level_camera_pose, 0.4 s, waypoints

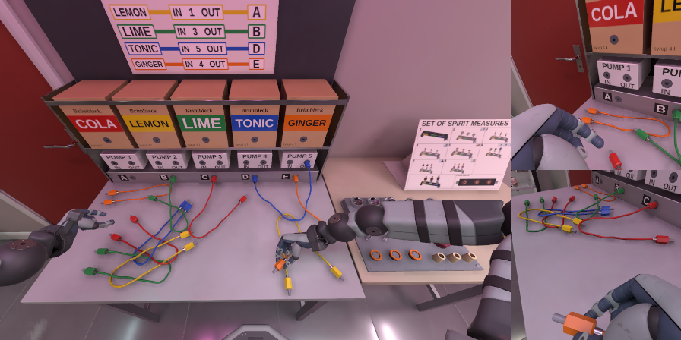R 78 572 193, -40 70 -59, -62 26 74, 5, tips 12 27 104, 14 53 105, 6 38 53, -8 36 47. L -412 459 269, 37 77 53, 82 0 -57, 18, tips 13 -18 104, 13 -60 105, 5 -37 62, -8 -34 56. Base. Head 0 45. Camera 649, 0 71 71, 100 0 0
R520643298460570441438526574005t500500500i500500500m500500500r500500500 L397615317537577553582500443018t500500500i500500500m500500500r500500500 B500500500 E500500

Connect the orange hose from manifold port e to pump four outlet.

R528625307441566454470535589000t502515495i501484494r500499501 L397615317537577553582500443017t500501500
